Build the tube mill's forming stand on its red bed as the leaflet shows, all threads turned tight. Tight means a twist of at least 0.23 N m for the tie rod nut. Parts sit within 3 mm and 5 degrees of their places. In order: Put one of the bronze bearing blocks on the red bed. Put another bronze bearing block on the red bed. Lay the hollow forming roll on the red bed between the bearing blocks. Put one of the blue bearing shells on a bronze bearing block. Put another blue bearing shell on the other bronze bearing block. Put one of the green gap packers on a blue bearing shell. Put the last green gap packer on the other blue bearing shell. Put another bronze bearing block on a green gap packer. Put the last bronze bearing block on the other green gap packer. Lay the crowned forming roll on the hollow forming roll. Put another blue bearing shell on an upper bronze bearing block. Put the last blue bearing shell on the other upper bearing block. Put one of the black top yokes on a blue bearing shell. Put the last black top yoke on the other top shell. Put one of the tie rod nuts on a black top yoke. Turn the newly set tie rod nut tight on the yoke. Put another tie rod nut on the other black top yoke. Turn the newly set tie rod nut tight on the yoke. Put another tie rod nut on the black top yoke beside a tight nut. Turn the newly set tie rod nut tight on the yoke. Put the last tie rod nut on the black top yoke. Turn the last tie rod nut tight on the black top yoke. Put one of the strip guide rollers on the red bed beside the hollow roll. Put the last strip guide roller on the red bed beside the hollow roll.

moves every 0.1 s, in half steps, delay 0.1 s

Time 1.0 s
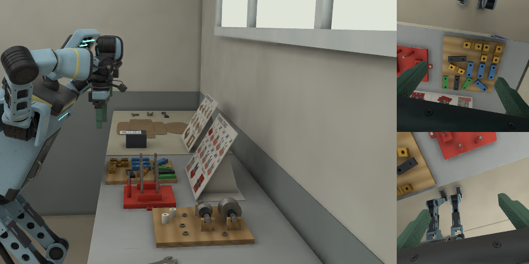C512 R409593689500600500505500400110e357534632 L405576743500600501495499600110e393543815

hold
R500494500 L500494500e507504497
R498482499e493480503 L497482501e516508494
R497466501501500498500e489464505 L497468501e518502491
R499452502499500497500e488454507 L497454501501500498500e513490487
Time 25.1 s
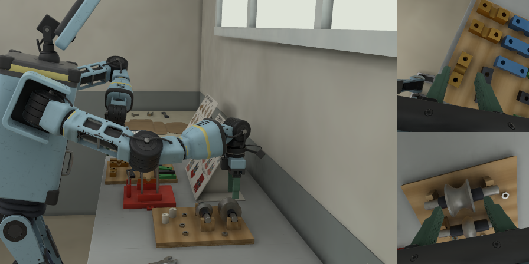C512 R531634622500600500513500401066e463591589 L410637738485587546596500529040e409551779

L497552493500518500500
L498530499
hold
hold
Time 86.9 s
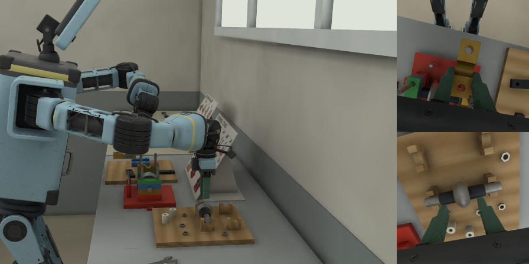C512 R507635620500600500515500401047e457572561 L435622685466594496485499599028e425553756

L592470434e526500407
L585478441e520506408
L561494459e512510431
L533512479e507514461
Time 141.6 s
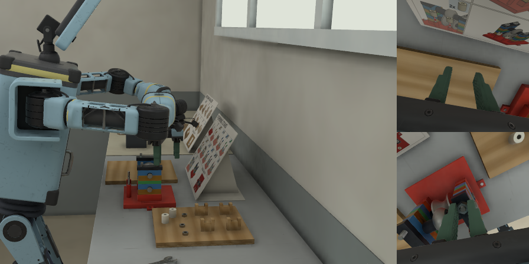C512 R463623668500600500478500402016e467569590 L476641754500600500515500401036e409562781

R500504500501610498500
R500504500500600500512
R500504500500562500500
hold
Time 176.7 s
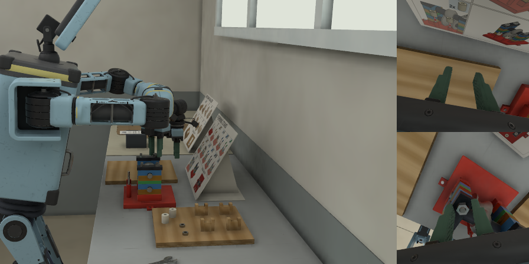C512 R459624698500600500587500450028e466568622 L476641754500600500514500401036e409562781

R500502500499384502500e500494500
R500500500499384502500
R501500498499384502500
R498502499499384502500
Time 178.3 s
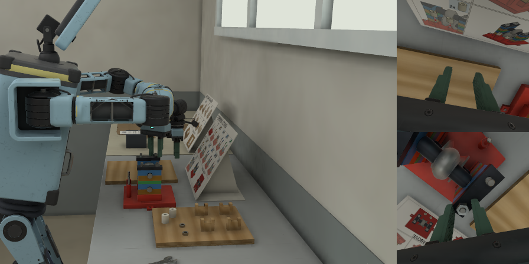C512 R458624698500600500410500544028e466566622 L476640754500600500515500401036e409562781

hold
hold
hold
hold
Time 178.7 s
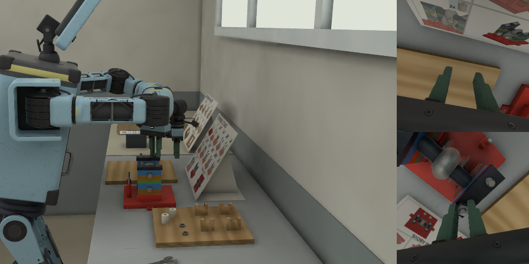C512 R458624698500600500410500544016e466566622 L476640754500600500515500401036e409562781

R500500500500508500500
R500500500500550500500
R500500500501594498500
R500500500501612498500e500500500
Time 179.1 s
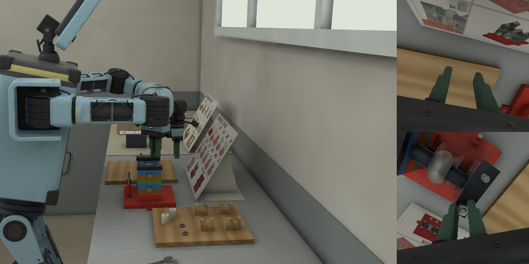C512 R458624698500600500425500567016e466566622 L476640754500600500515500401036e409562781

R500500500501614498500
R500500500501616498500
R500500500501618498500e500498500
R500500500501618498500
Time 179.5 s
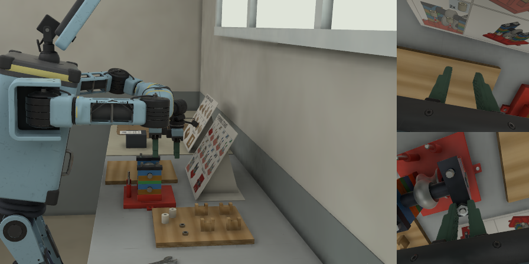C512 R458624698500600500504500600016e466567621 L476640754500600500515500401036e409562781

R500500500501616498500
R501500498501616498500e500500500
R501500498501616498500
R501500498501618498500
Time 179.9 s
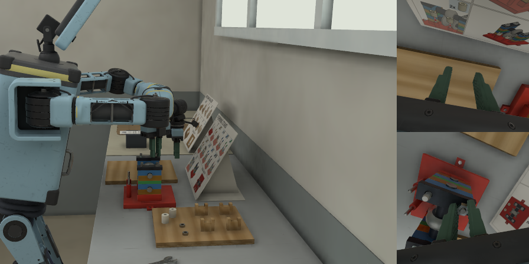C512 R458624698500600500580500560016e466567621 L476640754500600500515500401036e409562781

R501500498501616498500e500502500
R501500498501616498500
R501500498501616498500
R501500498501616498500e500500500
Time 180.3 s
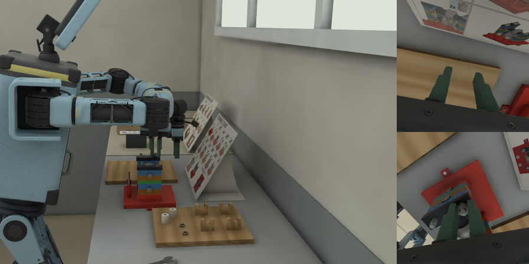C512 R458624698500600500597500475016e466568621 L476640754500600500515500401036e409562781

R500500500499616497500
R500500500499618497500
R498500499501618498500e500500500
R498500499501616498500
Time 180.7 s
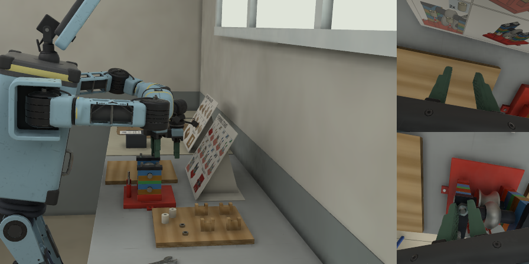C512 R459624698500600500542500409016e466569622 L476641754500600500514500401036e409562781

R498500499501614498500
R500500500501616498500e500502500
R500500500501614498500
R500500500501606498500
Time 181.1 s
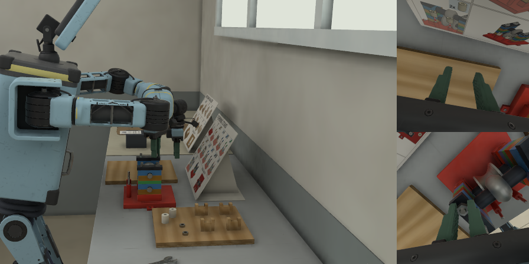C512 R459624698500600500456500410016e466569622 L476641754500600500515500401036e409562781

R500500500501588498500
R500500500501552498500
hold
hold
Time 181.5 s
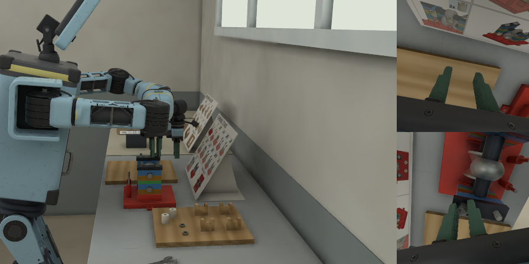C512 R459624698500600500417500445016e466571621 L476640754500600500514500401036e409562781

hold
R500500500500500500512
hold
hold
hold
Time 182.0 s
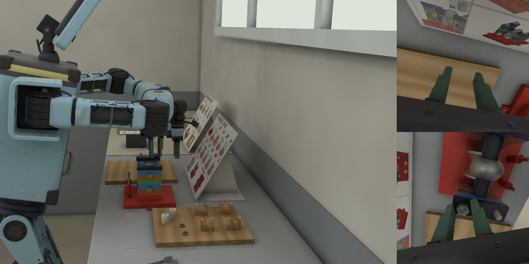C512 R459624698500600500417499445028e466571622 L476640754500600500515500401036e409562781

R500500500500474500500e503490499
R500500500500426500500
R500500500500394500500
R500500500499386502500
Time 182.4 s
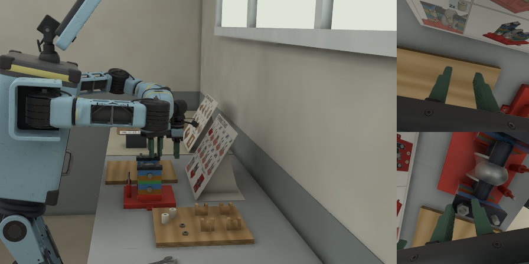C512 R459625698500600500434500425028e466570621 L476641754500600500515500401036e409562781

R500500500499384502500e500492500
R500500500499382502500
R500498500499384502500
R500500500499384502500
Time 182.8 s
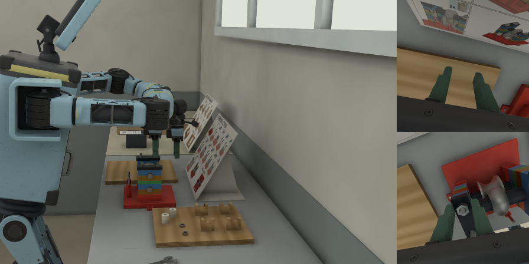C512 R459624698500600500516500401028e466569621 L476640754500600500515500401036e409562781

R500500500499384502500e500492500
R500500500499384502500
R500498500500382500500
R500500500500384500500
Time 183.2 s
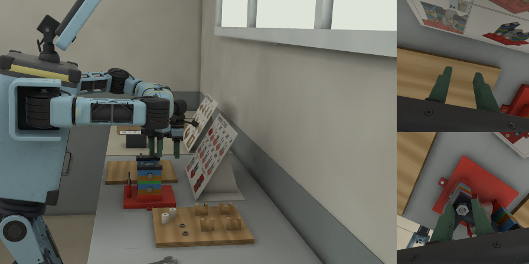C512 R459624698500600500587500451028e466568621 L476640754500600500515500401036e409562781

R500500500499384502500e500494500
R500500500499384502500
R500500500499382502500
R500500500499384502500
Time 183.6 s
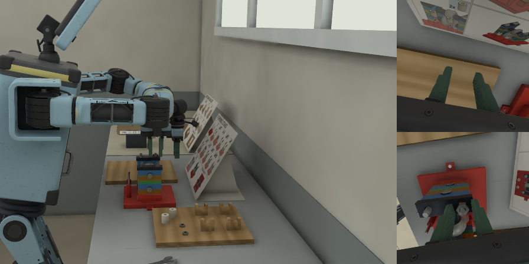C512 R459624698500600500593500537028e466567621 L476640754500600500515500401036e409562781

R500500500500384500500e500492500
R500500500500384500500
R500498500499384502500
R500500500499384502500
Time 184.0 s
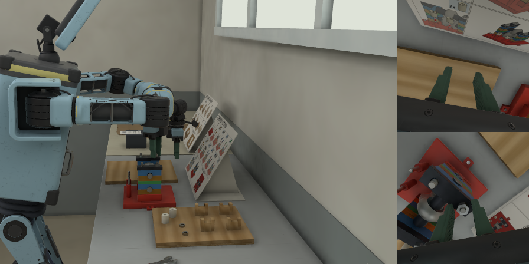C512 R459624698500600500530500595028e466567621 L476640754500600500515500401036e409562781

R500500500500382500500e500494500
R500500500500382500500
R500500500499390502500
R500500500499400502500
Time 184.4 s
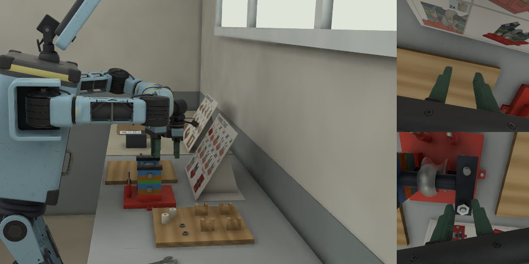C512 R459624698500600500445500584028e466566621 L476640754500600500515500401036e409562781

R500500500500428500479
R500500500500468500500
hold
R500500500500500500500
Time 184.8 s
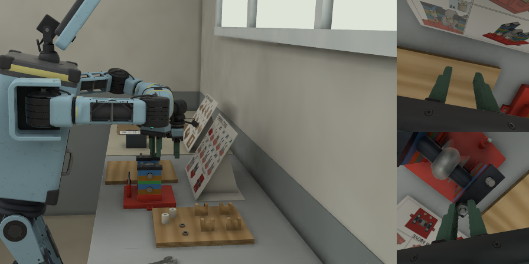C512 R458624698500600500410500545017e466567622 L476641754500600500515500401036e409562781

R500500500500526500500e500494500
R500500500500574500500
R500500500501606498500
R500500500501616498500e500498500
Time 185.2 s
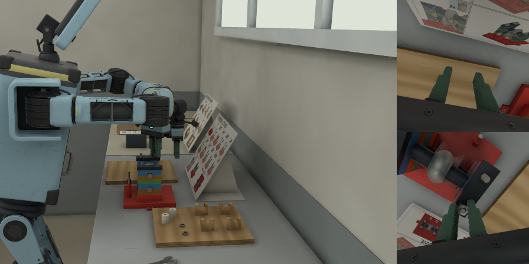C512 R458624698500600500425500566016e466566622 L476640754500600500515500401036e409562781

R500500500501616498500
R500500500501616498500
R500500500501616498500e500500500
R500500500501616498500
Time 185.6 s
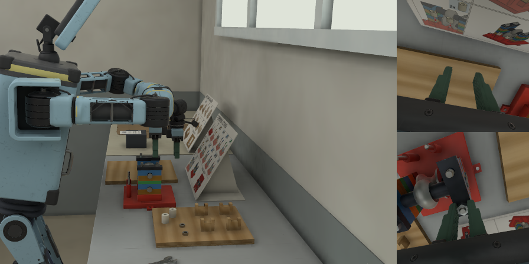C512 R458624698500600500503500600016e466567621 L476640754500600500515500401036e409562781

R500500500501616498500
R500500500501616498500e502500501
R500500500501618498500
R500500500501616498500
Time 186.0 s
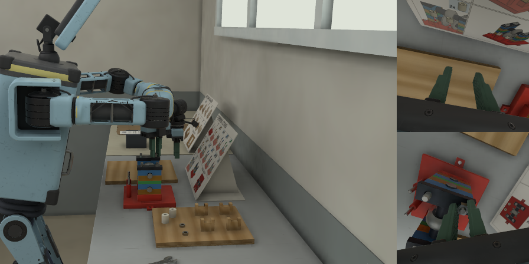C512 R458624698500600500580500560016e466567621 L476641754500600500514500401036e409562781

R501500498501616498500e500500500
R500500500501616498500
R500500500501616498500
R500500500501616498500e500502500
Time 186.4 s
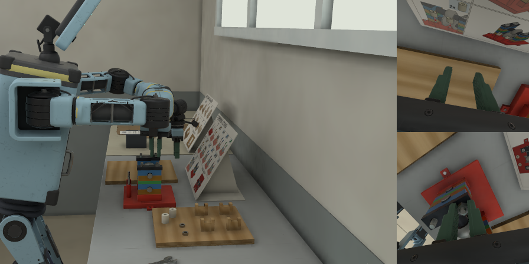C512 R458624698500600500597500475016e466568621 L476640754500600500515500401036e409562781

R500500500501616498500
R500500500501616498500
R500500500501618498500e500500500
R500500500501616498500
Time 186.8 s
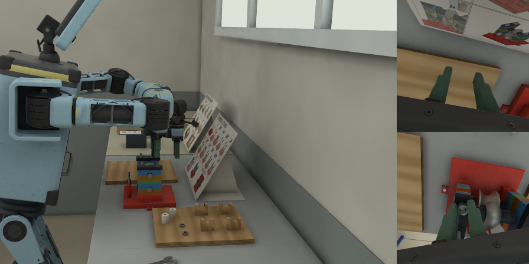C512 R459624698500600500542500409016e466569621 L476640754500600500515500401036e409562781

R500500500501616498500
R500500500501616498500e500502500
R500500500501608498500
R500500500501600498500
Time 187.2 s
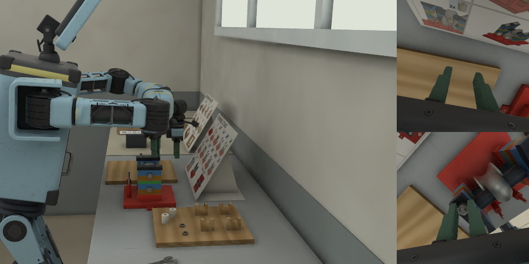C512 R459624698500600500456500410016e466569621 L476641754500600500515500401036e409562781

R500500500501572498512
R500500500501532498500
hold
R500500500500500500500
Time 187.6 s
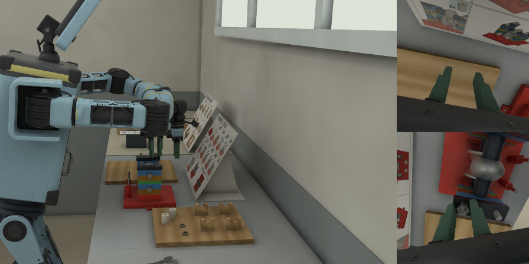C512 R459624698500600500417500445028e466571621 L476640754500600500515500401036e409562781

R500500500500474500500
R500500500500426500500e500492500
R500500500499394502500
R500500500499386502500
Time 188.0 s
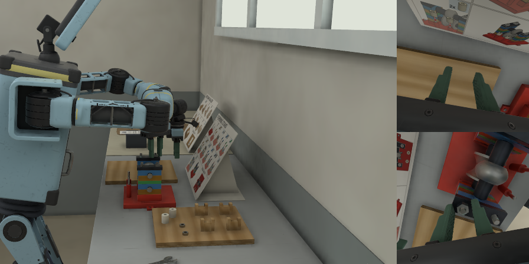C512 R458625698500600500434500425028e466570621 L476641754500600500515500401036e409562781

R500500500499384502500e500494500
R500500500500384500500
R500500500500384500500
R500500500499384502500
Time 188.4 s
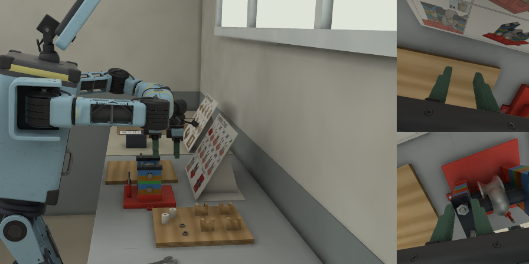C512 R459624698500600501517500401028e466569621 L476640754500600500515500401036e409562781

R500498500497384501500e501490503
R500500500497384501500
R500500500499386502500
R500500500499384502500
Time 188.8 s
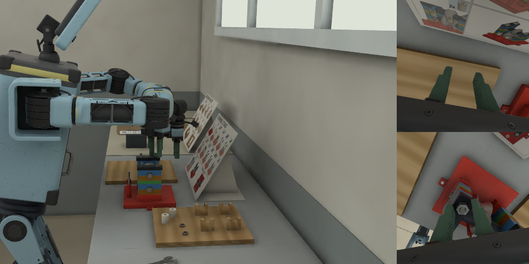C512 R459624698500600500587500451028e466568622 L476641754500600500514500401036e409562781

R500500500499384502500e500492500
R500500500499384502500
R500498500500384500500
R500500500500384500500
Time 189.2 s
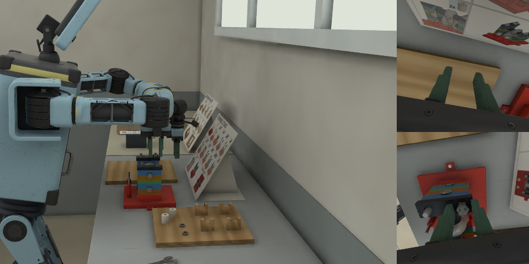C512 R459624698500600500593500536028e466567622 L476640754500600500515500401036e409562781

R500500500499384502500e500494500
R500500500499384502500
R500498500499384502500
R500500500499382502500
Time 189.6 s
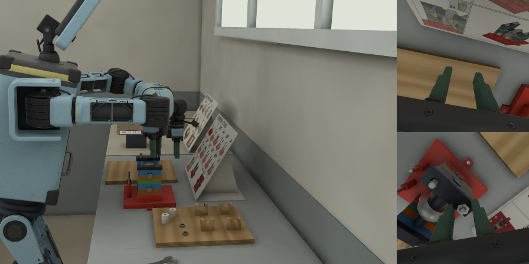C512 R458624698500600500531500595028e466567622 L476640754500600500515500401036e409562781

R500500500500384500500e500494500
R500500500500384500500
R500500500499390502500
R500500500499402502500
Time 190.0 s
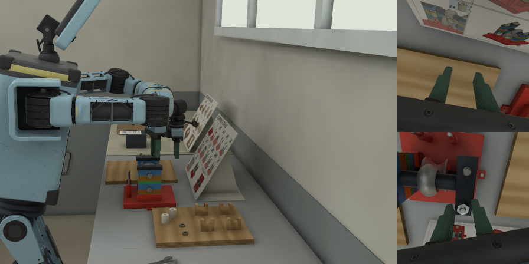C512 R458624698500600500445500583028e466566621 L476640754500600500515500401036e409562781

R500500500500428500479
R500500500500468500500
hold
R500500500500500500500
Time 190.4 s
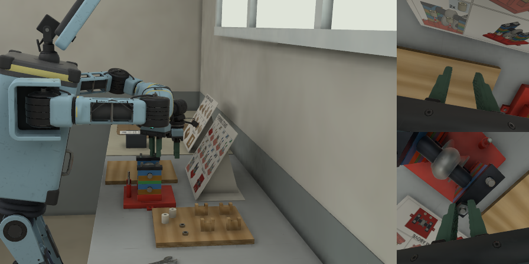C512 R458624698500600500410500545017e466567622 L476641754500600500514500401036e409562781

hold
hold
R500500500500550500500e500494500
R500500500501600498500
R500500500501616498500
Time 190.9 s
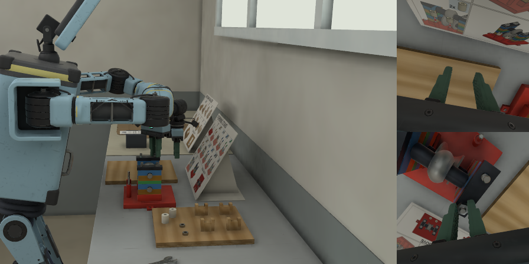C512 R458624698500600500425500566016e466566622 L476640754500600500515500401036e409562781

R500500500501614498500e500500500
R500500500501616498500
R500500500501616498500
R500500500501616498500e500498500
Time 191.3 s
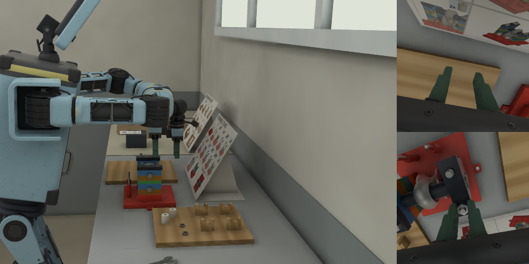C512 R458624698500600500504500600016e466567622 L476640754500600500515500401036e409562781

R500500500501616498500
R500500500501616498500
R501500498501616498500e501500498
R501500498501616498500
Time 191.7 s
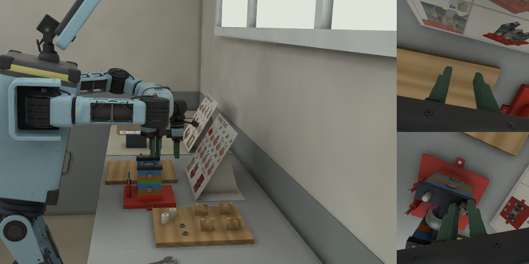C512 R458624698500600500580500560016e466567622 L476641754500600500515500401036e409562781

R501500498501616498500
R500500500501616498500e500500500
R500500500501616498500
R500500500499616497500
